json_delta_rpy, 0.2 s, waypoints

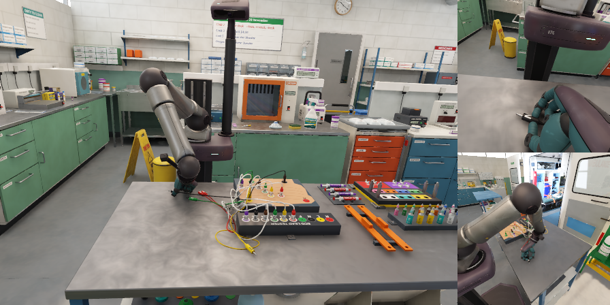R 349 -72 -3, -18 -42 -89, -94 33 4, 1, tips 18 34 106, 19 56 108, 6 45 63, -10 43 56, -22 42 51. Base. Camera 1384 43 506, -95 9 -30, 7 100 5

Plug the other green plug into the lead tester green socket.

{"arm": {"position": {"x": -18.2, "y": 15.2, "z": -1.6}, "rotation": {"roll": 0.3, "pitch": 0.0, "yaw": -12.2}, "grip": 0.00, "thumb": {"thumb_x": 1.1, "thumb_y": 9.1, "thumb_z": -4.1}, "index": {"index_x": 2.0, "index_y": -9.2, "index_z": -5.2}, "middle": {"middle_x": 0.0, "middle_y": -0.9, "middle_z": -0.1}, "ring": {"ring_x": -0.4, "ring_y": -0.2, "ring_z": -0.3}, "little": {"little_x": 0.2, "little_y": 0.1, "little_z": 0.5}}, "base": {"forward": 0.0, "left": 0.3, "turn_left": 0.0}}
